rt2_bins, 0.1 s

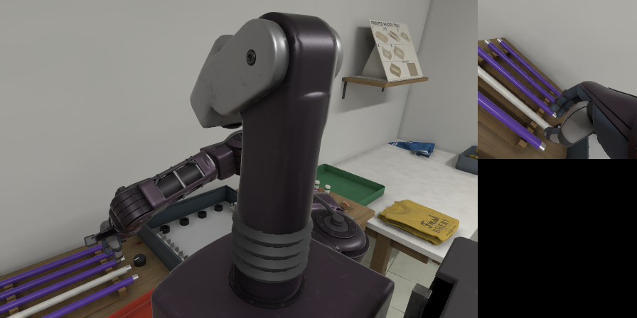R 506 -49 117, 7 -1 -100, 99 -9 7, 24, tips 12 21 104, 20 58 105, 5 58 105, -9 34 56, -18 33 50. Base. Camera -77 179 591, 63 -68 -38, -72 -69 4

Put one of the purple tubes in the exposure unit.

0 130 145 124 128 127 128 177 128 128 128 128 128 128 128 128 128 128 128 128 128 128 128 128 128 128
